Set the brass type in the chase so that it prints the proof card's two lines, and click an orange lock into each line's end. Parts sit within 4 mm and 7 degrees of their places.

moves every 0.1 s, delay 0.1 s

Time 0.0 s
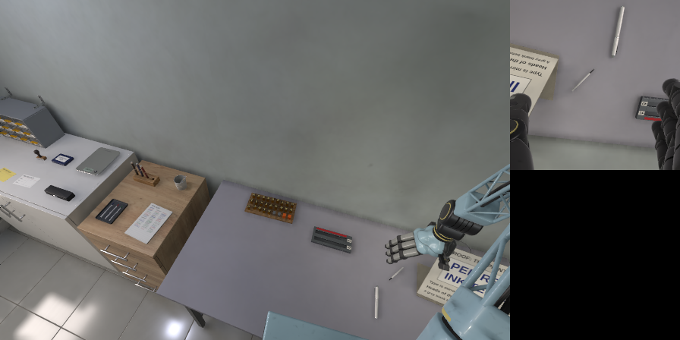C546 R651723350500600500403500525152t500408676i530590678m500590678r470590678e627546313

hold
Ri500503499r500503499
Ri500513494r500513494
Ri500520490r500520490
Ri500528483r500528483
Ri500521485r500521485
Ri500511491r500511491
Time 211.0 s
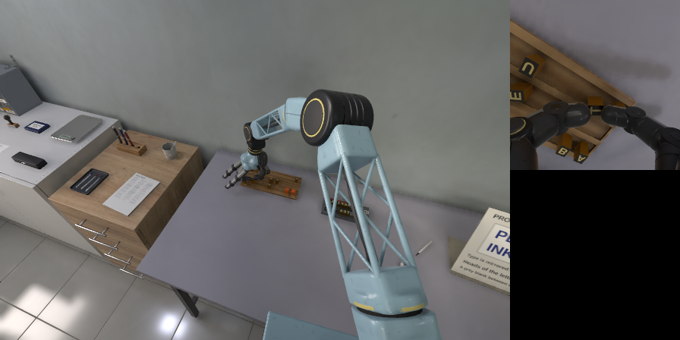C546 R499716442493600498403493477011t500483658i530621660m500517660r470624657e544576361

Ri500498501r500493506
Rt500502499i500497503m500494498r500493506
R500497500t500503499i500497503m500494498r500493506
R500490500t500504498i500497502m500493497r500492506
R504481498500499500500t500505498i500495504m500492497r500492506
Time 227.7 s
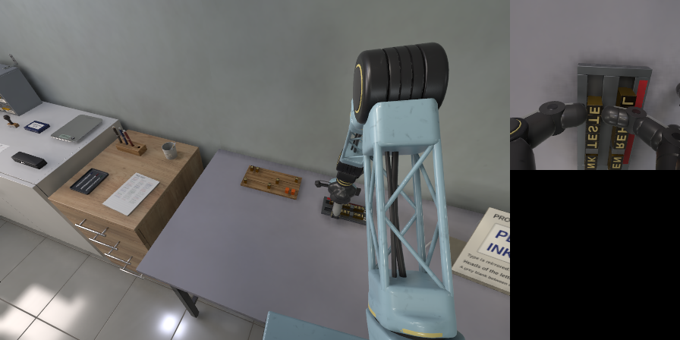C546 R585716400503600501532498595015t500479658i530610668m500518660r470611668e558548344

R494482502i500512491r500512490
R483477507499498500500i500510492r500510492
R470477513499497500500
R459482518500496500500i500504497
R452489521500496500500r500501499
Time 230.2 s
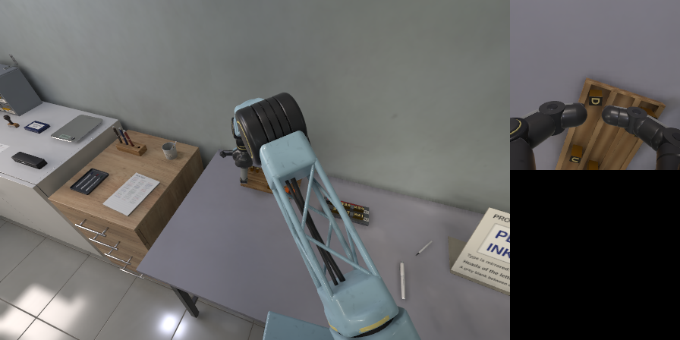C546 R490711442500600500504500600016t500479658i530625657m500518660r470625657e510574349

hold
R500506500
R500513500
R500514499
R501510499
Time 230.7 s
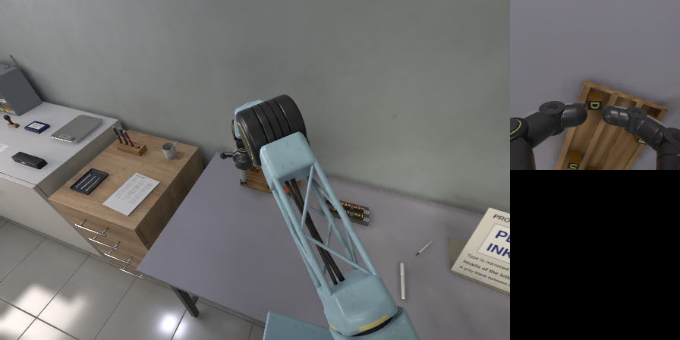C546 R490715441500600500504500600016t500479658i530625657m500518660r470625657e510576350

R501505500
R500504500
hold
R500500500
hold
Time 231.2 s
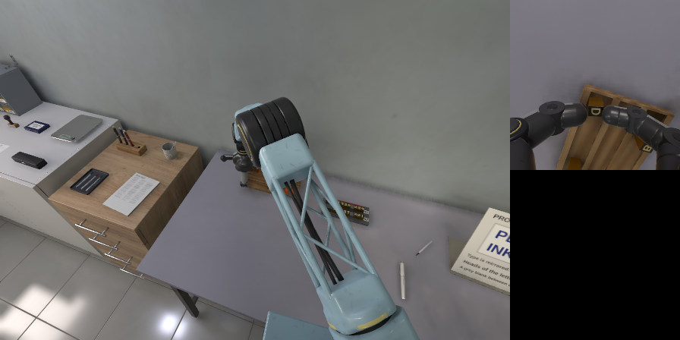C546 R490717441500600500504500600016t500479658i530625657m500518660r470625657e509577351

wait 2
Rt500504500m500497500
Rt500505500m500495500
R500501499t500505500
Rt500504500m500501500
R500501500t500501499m500497499r500499501
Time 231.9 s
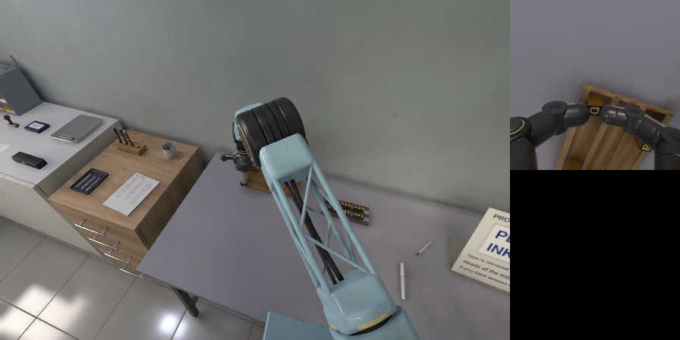C546 R490717442500600500504500600011t500482658i530625657m500516660r470625657e509577351

Rt500502498i500497503m500494497r500494505
Rt500501498i500494505r500493506
Ri500493506r500492506
Rt500503498i500493505r500492506
Rt500504498i500492506m500493497r500492506
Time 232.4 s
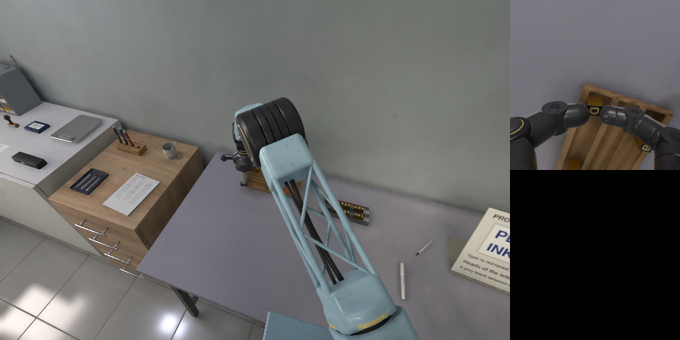C546 R490717442500600500504500600011t500482658i530617663m500516660r470616664e509577351

R500497499i500492506m500492497r500492505
R500490499t500505498i500492505r500492505
R503481498500496500500t500505497i500492505r500492505e501488494
R508472497499487500500i500493504r500492505
R519471492498478500500i500492504r500492505
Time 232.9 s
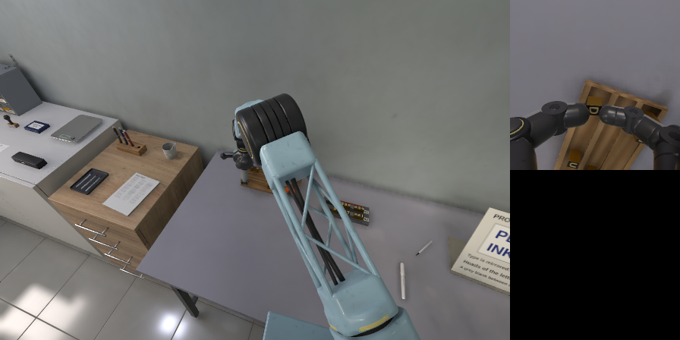C546 R492710441500600500496500600010t500481658i530606671m500515660r470604672e511572349

R532474487498471500500i500493504r500493504
R541482482498467500500i500494503
R544488481498466499500i500495502
R546494480497466499500
R546497479497466499500i500497501
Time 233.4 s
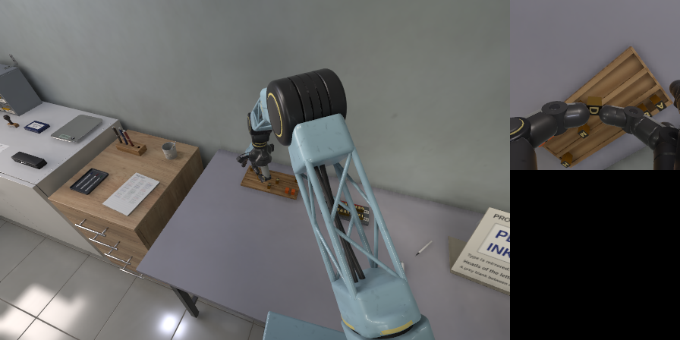C546 R511702433501600497444503582010t500481658i530596676m500515660r470597676e527558347

R547499479497466499500
R546499479497466498500
R546500480498466498500
R546500480498466498500e528485494
R547500479498466498500
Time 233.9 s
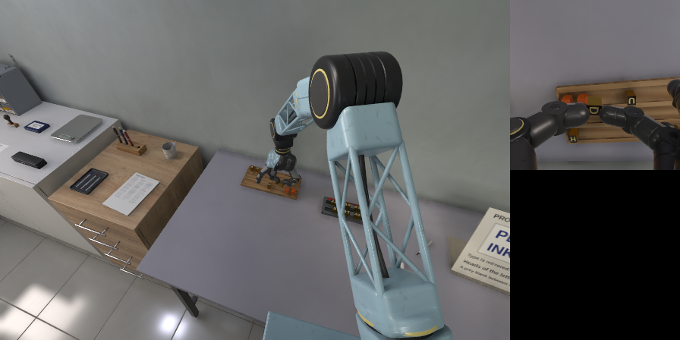C546 R534702422505600496407507535010t500481658i530595676m500515660r470597676e544550344

R546499479498466497500
R546500479499466497500
R546500479499466497500
R546501478499466497500
R546502479499466498500
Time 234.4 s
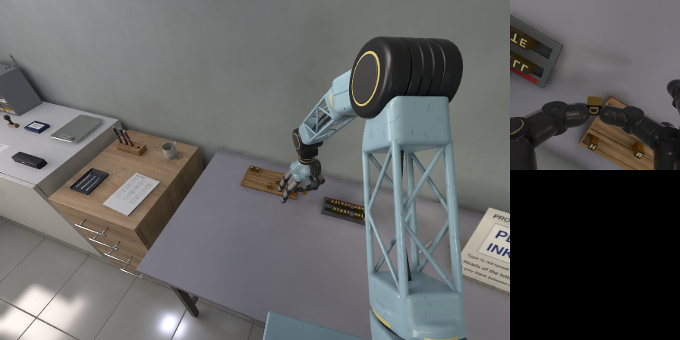C546 R558702411512599499404511475010t500481658i530595676m500515660r470597676e560543339

R545504479500466498500
R543507480500466497500
R536510483501466497500
R527514487501466498500
R519515491501466498500
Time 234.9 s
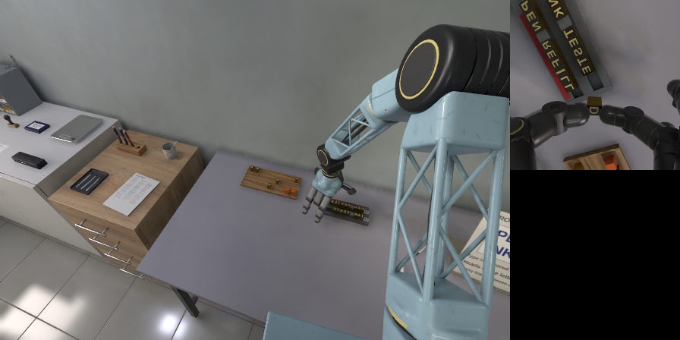C546 R578706403513599508436514424010t500481658i530595676m500515660r470597676e575540335

R510514495501466498500
R503509497501474498500
R501504499501487499500
hold
hold
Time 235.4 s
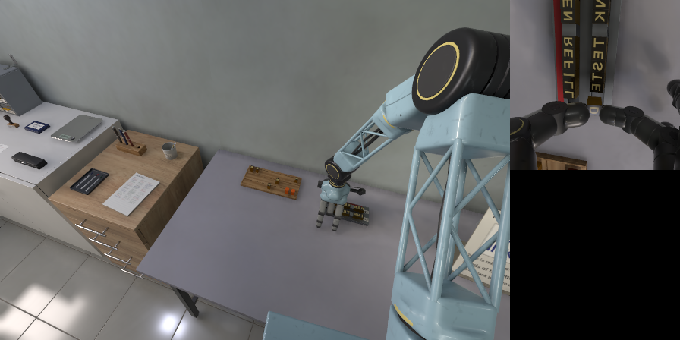C546 R580710401512598514468517407010t500481658i530595676m500515660r470597676e580541335

hold
R500502500501500500500
R501504500
R501506500
R502506500501500499500
R501506499
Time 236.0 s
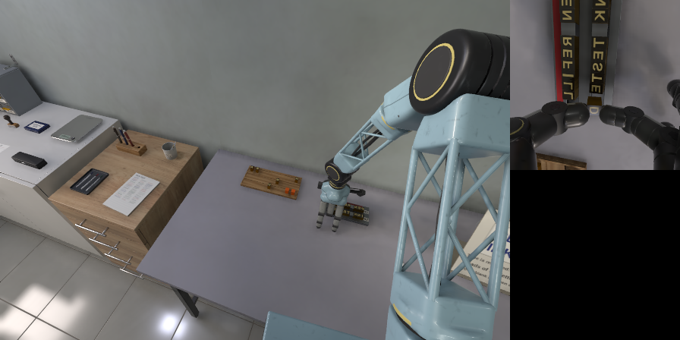C546 R580712401512598515468518407010t500481658i530595676m500515660r470597676e578542337

R500505499
R501504499498500500500
R501503499497500501500
R500503499497500501500
R500503499497499501500
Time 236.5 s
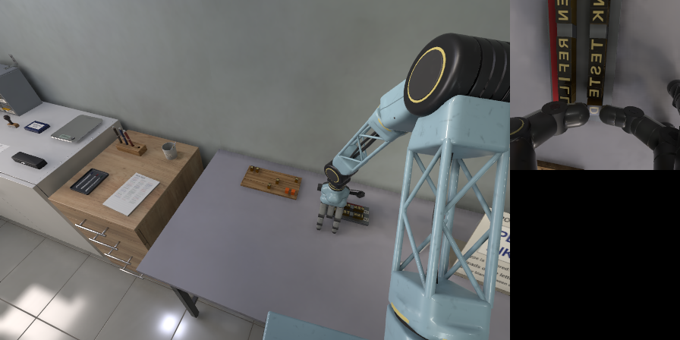C546 R581714401512599513468516407010t500481658i530595676m500515660r470597676e580544338

R501503500496500501500
R503503501495500502500
R503503501495500502500
R503503501496500503500
R502502501496500504500e518508500
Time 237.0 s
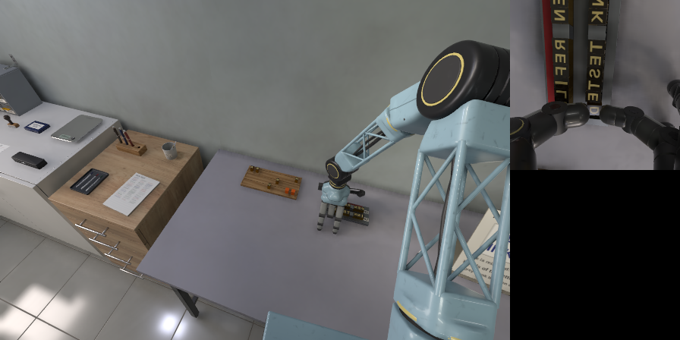C546 R581716401509599505469508405010t500482658i530595676m500515660r470597676e588548339

R502501500497500504500
R501501500
hold
hold
Rt500502499m500496498
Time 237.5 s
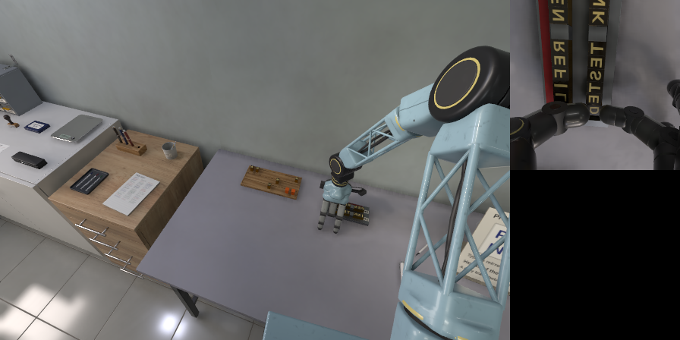C546 R582716401505600502468504405010t500482658i530595676m500515660r470597676e592549339

Rt500501500m500499500
Rt500499500m500501500
hold
Rt500498500m500502500
Rt500498500m500502500
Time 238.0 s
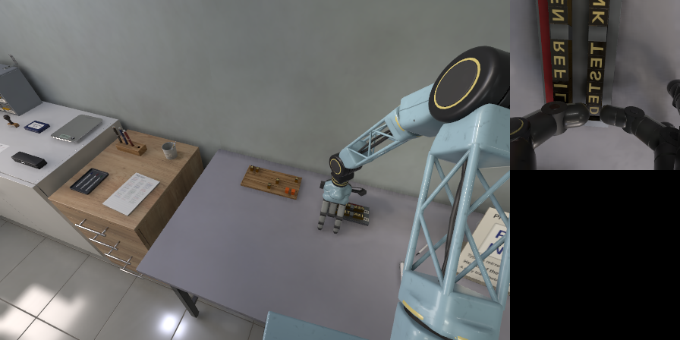C546 R582716401505600502468504405012t500481658i530595676m500516660r470597676e592549339

Rt500497500m500502500
Rt500497500
R500496500t500497500m500501500
R500489501i500502499m500501500r500502499
R494481504t500500501i500515492r500514492
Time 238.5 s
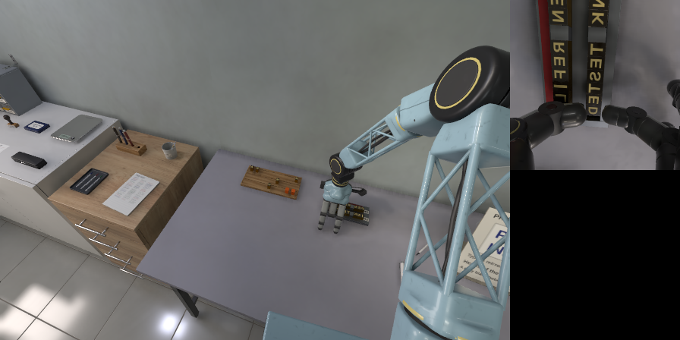C546 R582714401505600502468504405017t500478658i530595676m500518661r470597676e592548338

R486476509500500501500i500517491r500520487
R475477516499500501500t500502500i500516490r500520486
R465482522499500501500i500515490r500514489
R458490527499500501500i500512491r500509493
R454496528i500509493
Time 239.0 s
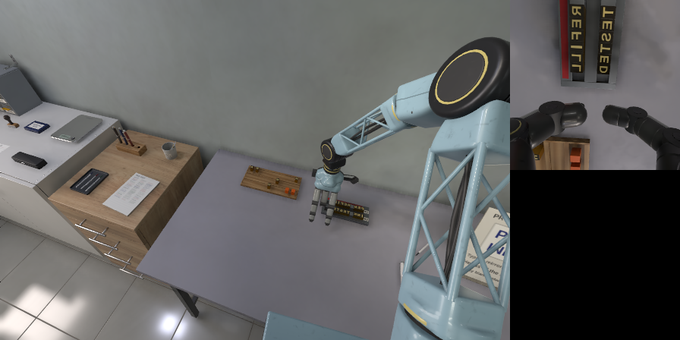C546 R568705410504600501468502405016t500479658i530621661m500519661r470621659e588546338

R456500528500500502500r500503498
R457503527500500502500i500505496
R462506524
R468510520500500501500i500502498
R478512514500500501500
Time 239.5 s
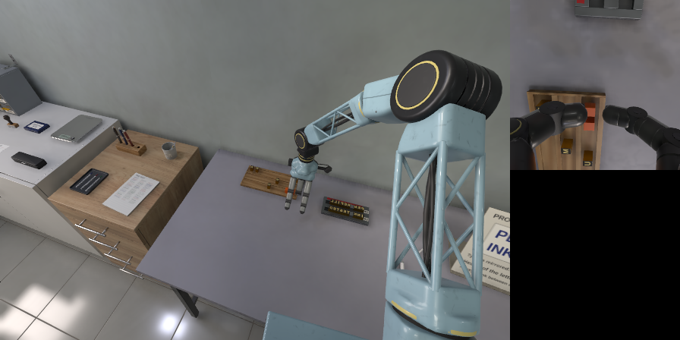C546 R548707422502600500468501405016t500479658i530625657m500519661r470625657e579555347

R489512508500500502500
R495508503
R499504500
hold
hold
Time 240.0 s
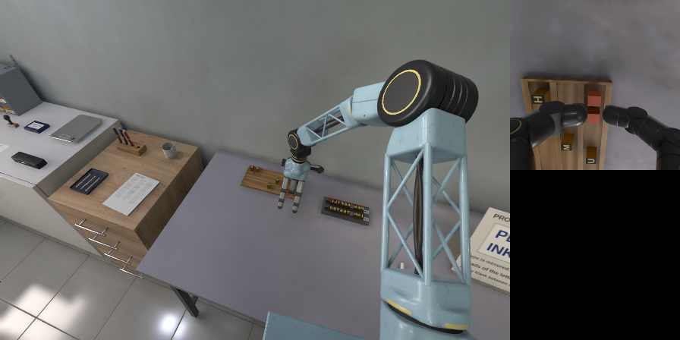C546 R544711424500600500468500405016t500479658i530624657m500519661r470624657e578559350

R500507500
R500513501
R500514500
R500510500
R500506499
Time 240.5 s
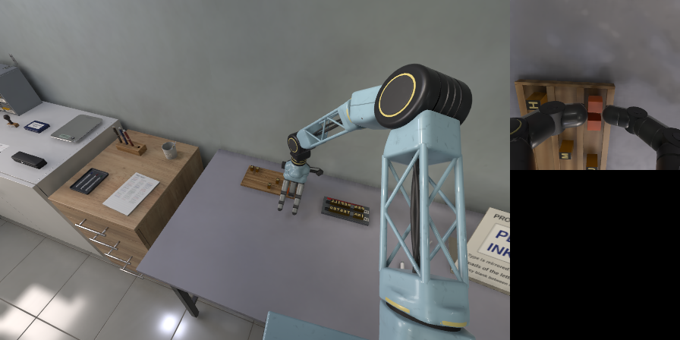C546 R544715425500600500468500405016t500479658i530625657m500519661r470624657e577562352

R500504500
hold
R500500500
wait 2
Rt500503500m500496499
R500500500t500505500m500494499
hold
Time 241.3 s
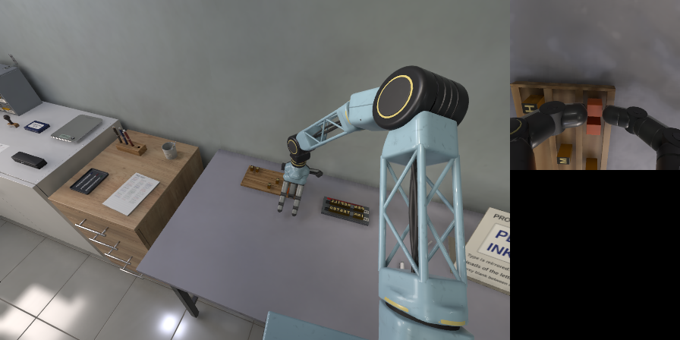C546 R544716425500600500468500405013t500480658i530625657m500517660r470624657e577562353

Rt500501500m500499500
Rt500501498i500499501m500497498
Rt500502498i500494505m500494497r500497503
Rt500504497i500493506m500492496r500492507
Ri500492506r500491508
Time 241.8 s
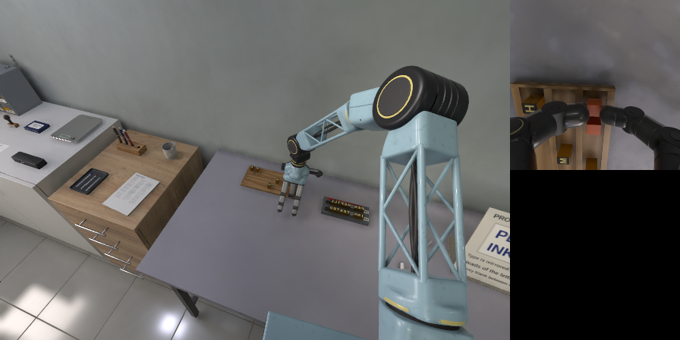C546 R544716425500600500468500405011t500481658i530620661m500515660r470622660e577562353

Rt500505497i500492506r500491507
Ri500492506r500492506
R500497500i500492505r500493505
R500491500i500492505r500493505
R503481499i500492505
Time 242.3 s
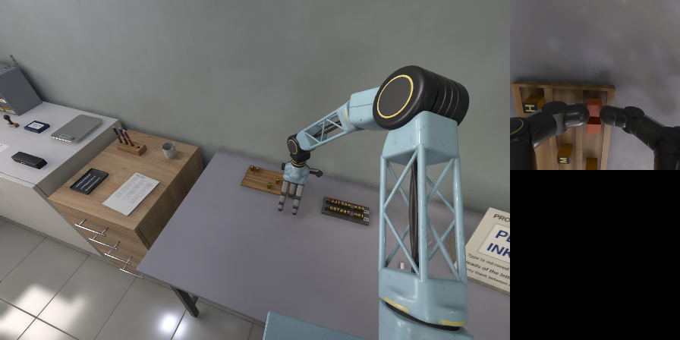C546 R544715425500600500468500405011t500481658i530608669m500515660r470609669e577562352

R507472497501500500500i500492505r500498501
R517469493502500499500i500492504
R531472488503500499500
R544481484504500499500i500496502r500504498
R550491481504500499500i500496502
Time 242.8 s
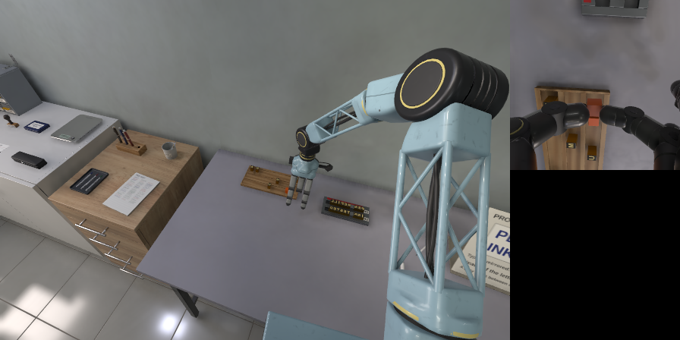C546 R556702421501600505468505405011t500481658i530598675m500515660r470603673e583549342

R549499481504500498500e516484481
R547505482503500498500e514488485
R541510484503500498500i500499500r500499500
R533516487503501498500
R520519492504500498500r500497502
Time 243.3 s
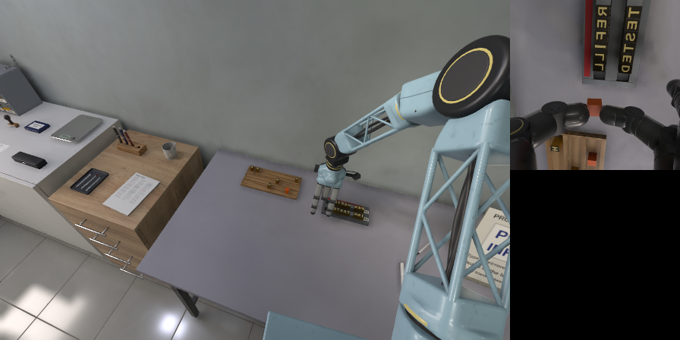C546 R578705412504599511468512406011t500481658i530594676m500515660r470606671e590545336

R510517496504500499500r500495503
R503511498503500499500
Rr500498501
R500501500501500499500r500499500
hold
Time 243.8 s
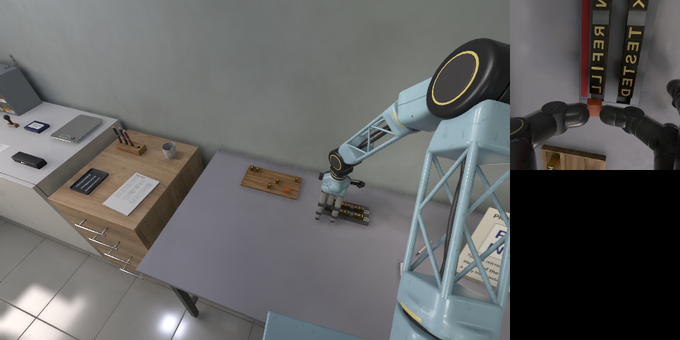C546 R581710411506599516468517407011t500481658i530594676m500515660r470601674e588546337

Rr500498501
Rm500492496r500497501
R500502500
R500504500500500499500
R499506500500500498500r500496501
R499506500500500498500
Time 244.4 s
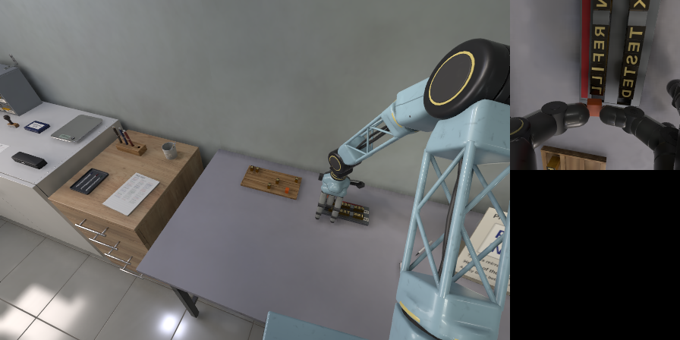C546 R580712411506599516468517407011t500481658i530594676m500515660r470598675e586546338

R500506500499500498500
R501505500
R500504499499500500500
R500503498498500502500
R501503498
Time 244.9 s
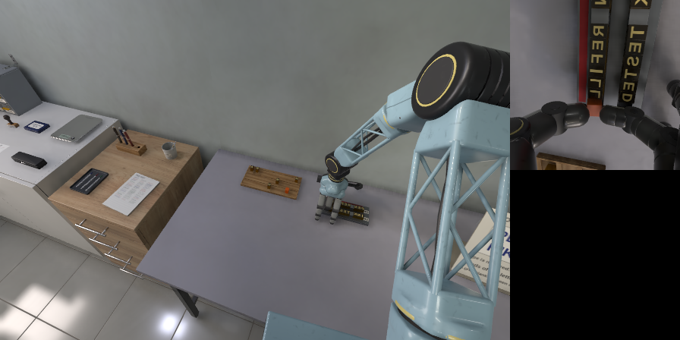C546 R580714411508599514469516406011t500481658i530594676m500515660r470594676e586548340

R502503499498499502500
R500503500497499503500
R502503501495500503500
R502503502492500503500
R501502502493500503500
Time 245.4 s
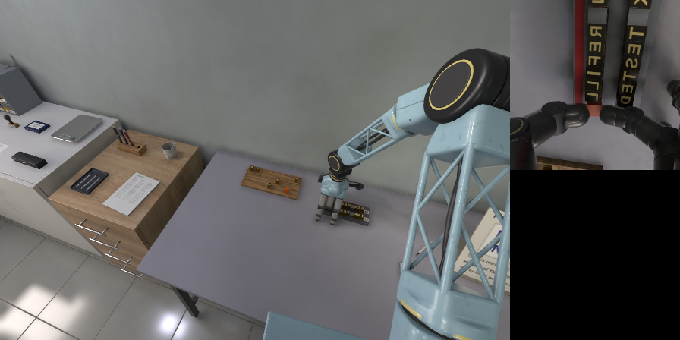C546 R581716411504600508469509405011t500481658i530594676m500515660r470594676e594552341

R501502501496500502500
hold
hold
hold
R500500500498500501500t500506497i500502499m500490495r500503499
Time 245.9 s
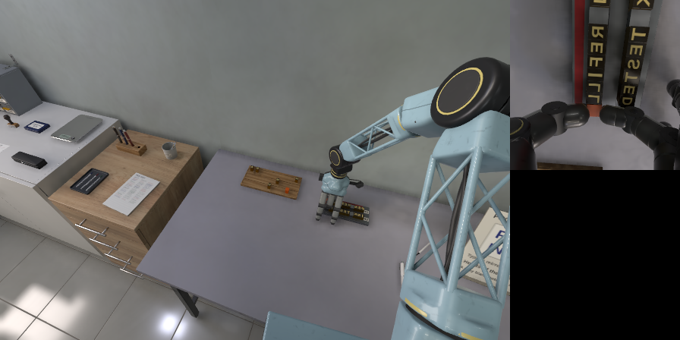C546 R581716411502600503468503405011t500481658i530594676m500515660r470594676e597555341

R500501501497500501500t500511494i500505498m500483490r500505498
R501502501497500501500t500514492i500503499m500477486r500503499
R500503500i500501500r500500501
R500505500t500515491i500498501r500498501
R500506499i500497501
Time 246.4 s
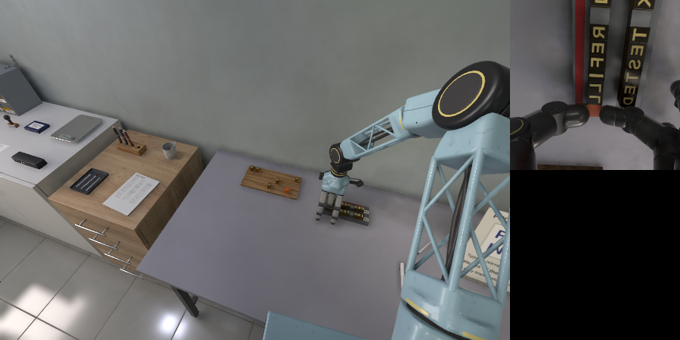C546 R581716412500600500468500405010t500481658i530598675m500515660r470598675e599557342

R500507499m500477486r500498501
R500507499
R500507499
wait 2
R500505499
R500503499
R500502499
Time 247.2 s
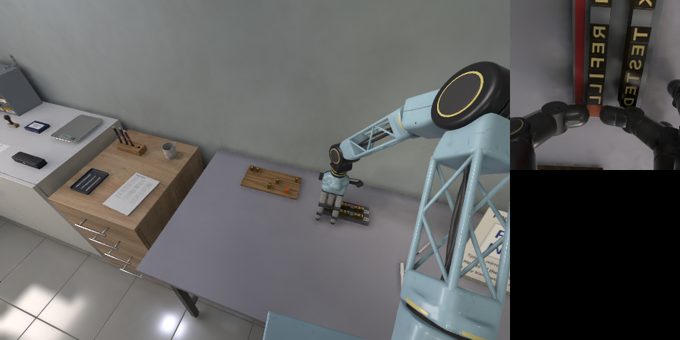C546 R581717412501600500468500405010t500481658i530595676m500515660r470595676e599557342

R500500499
R500499499
R500498499
R500497499
hold
hold
R500500500
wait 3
Rt500510495m500486492
Rt500502499m500497499
Rt500499500m500501500
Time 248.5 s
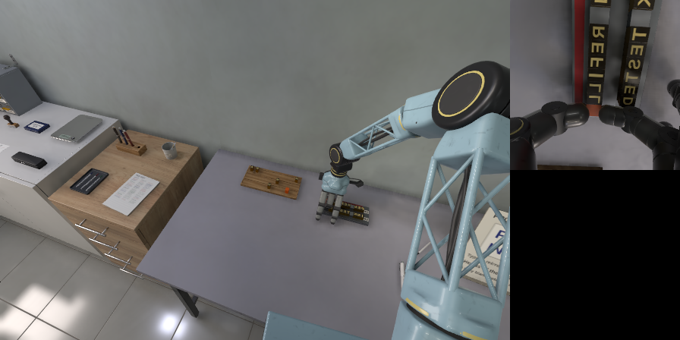C546 R581716411501600499468500405010t500481659i530595676m500514661r470595676e599556342

hold
Rt500498500m500502500
hold
Rt500497500i500504498m500504500r500504498
Rt500498500i500515492r500516491
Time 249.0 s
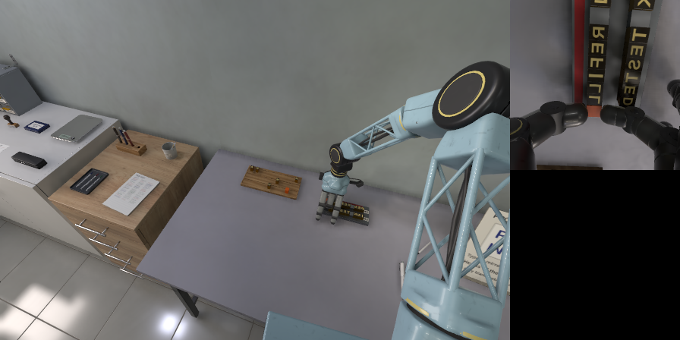C546 R581716411500600499469500405014t500479659i530595676m500517661r470596676e599556342

Rt500500499i500520488r500520488
Ri500519488m500500499r500519487
R500496500i500515489r500514489
R499489500r500510492
R495481501i500506495
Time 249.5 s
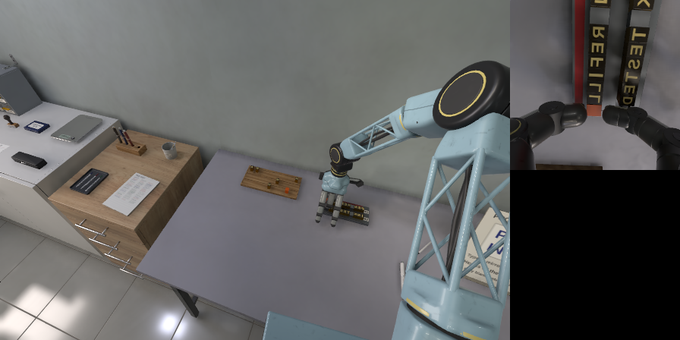C546 R581715411500600499469500405016t500479658i530621660m500518660r470621660e599555341

R485476505i500504497
R473477510r500502499
R460482515
R452489517
R449495518
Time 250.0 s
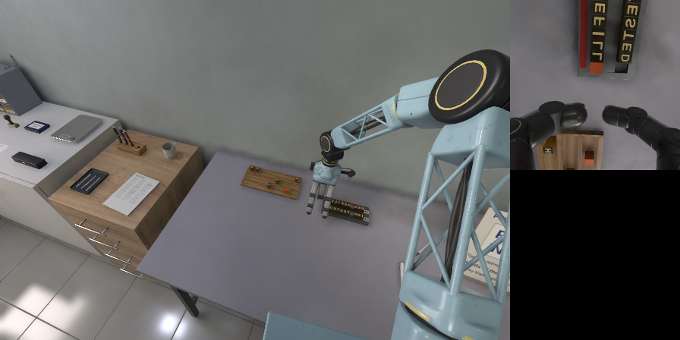C546 R566705417500600500469500405016t500479658i530625657m500518660r470625657e591552341

R449500518500501500500
R451502518
R455505516
R462509513
R472511510501500501500
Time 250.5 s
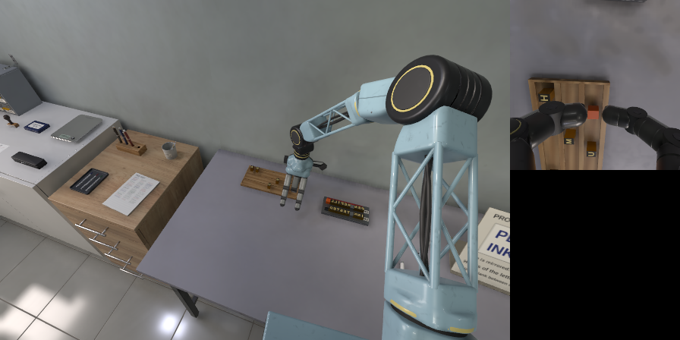C546 R542707425501600499468499405016t500479658i530625657m500518660r470625657e578558349

R484512506
R493509502
R498505501
hold
R500500500
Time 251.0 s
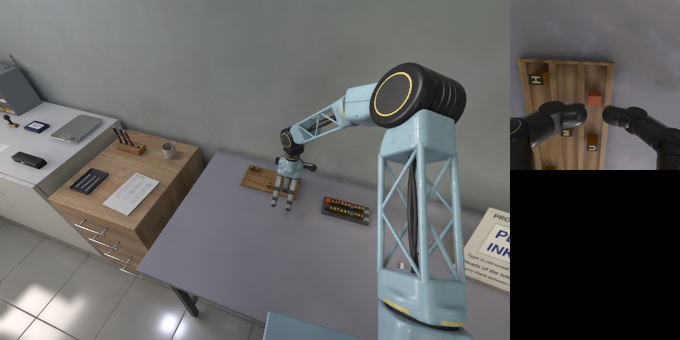C546 R538710427500600500468500405016t500479658i530625657m500518660r470625657e575561352

hold
hold
R500505500500501500500
R500512500500502500500
R500515500
R500511500
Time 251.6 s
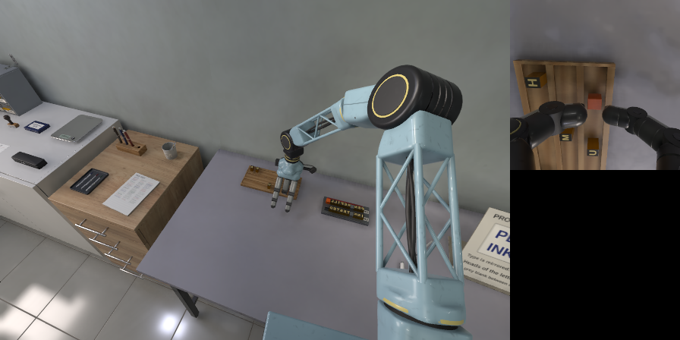C546 R538714427500600500466500406016t500479658i530625657m500518660r470625657e575563353

R500506500
R500504500
hold
hold
hold
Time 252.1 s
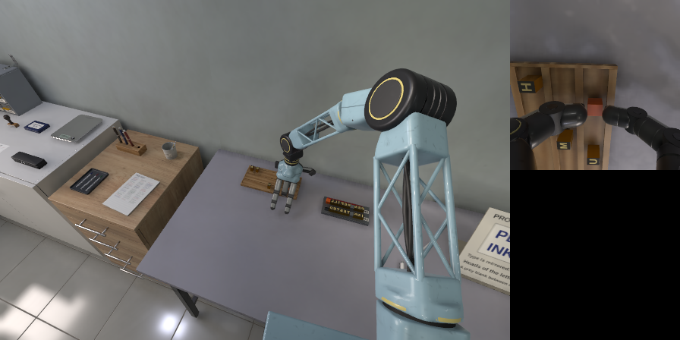C546 R538716427500600500466500406016t500479658i530625657m500518660r470625657e574564354

Rt500503500m500498500
R500501500t500505500m500495500
hold
Rt500504500m500495500
Rt500500499m500498499
Rt500502498i500497503m500495497r500497502
Rt500503497i500493506m500493496r500493506
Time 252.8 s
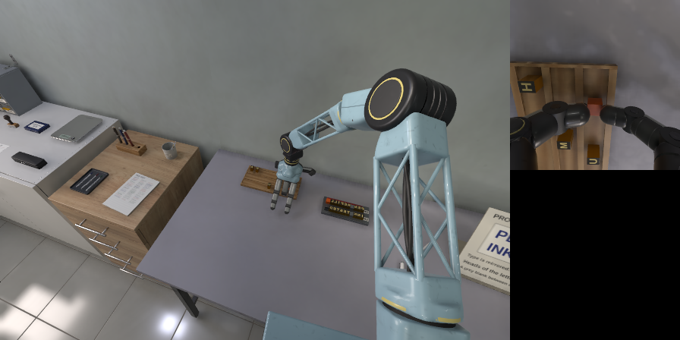C546 R538716427500600500466500406011t500482658i530625657m500515660r470625657e574564354

Rt500504497i500493506m500493496r500493506
Rt500505497i500492506m500492496r500492506
Ri500492506r500492506
R500498499i500492506r500492506
R500491499i500492505r500492505
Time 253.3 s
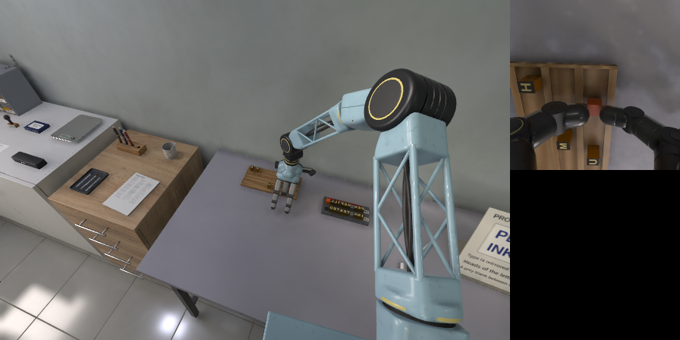C546 R538716427500600500466500406011t500481658i530613666m500515660r470613666e574564354

R503481498i500492505r500492505
R509470495502500499500i500493504r500492505
R519467488503500499500i500493504r500492505
R532472479503500499500
R544482472503500499500i500495502r500497501e518468471
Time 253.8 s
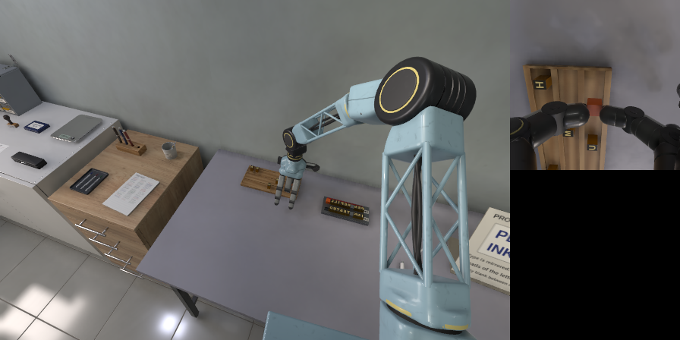C546 R543705424501600503466503406011t500481658i530602673m500515660r470601674e578552345

R550491469503499499500e518472472
R550497468503499499500i500496501r500499500e518477475
R550504469503500498500i500496502r500497501e518483479
R546509471503500498500e515488484
R537514476503499498500r500496501
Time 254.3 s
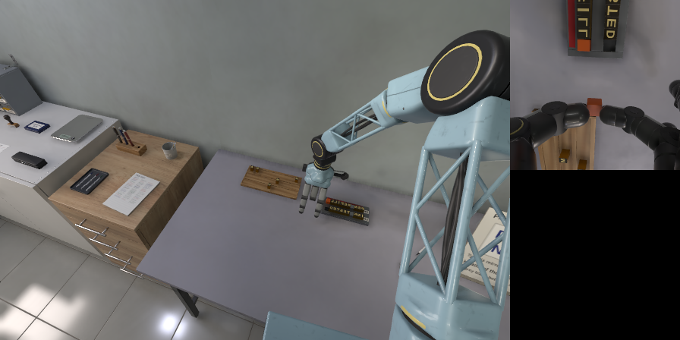C546 R567702408503599509467510406011t500481658i530596676m500515660r470597675e587541333

R526517484504499499500
R515518491504500499500
R506513495503500499500
R501506498
hold
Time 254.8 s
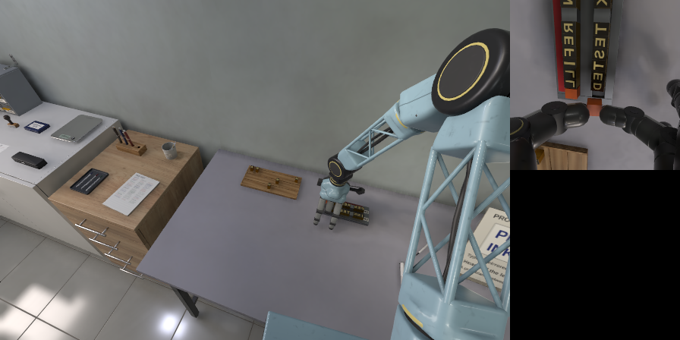C546 R577710402505599515468516407011t500481658i530594677m500515660r470594676e586542334

R501500500500500499500
hold
hold
hold
R500502500
